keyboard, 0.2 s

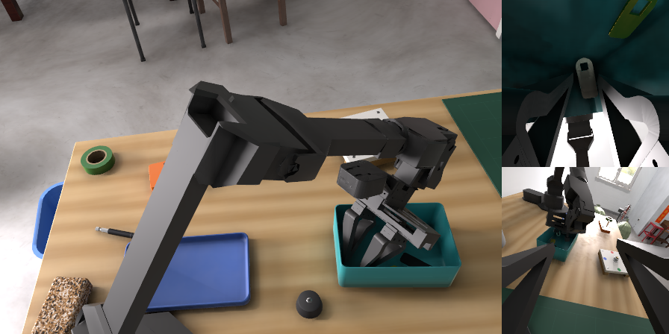R 396 382 440, -97 22 -10, -18 -34 92, 66. L 97 563 320, -52 71 -47, 50 -18 -85, 26. Camera 1397, -7 73 68, 100 9 0

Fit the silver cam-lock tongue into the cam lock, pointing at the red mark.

L> f4
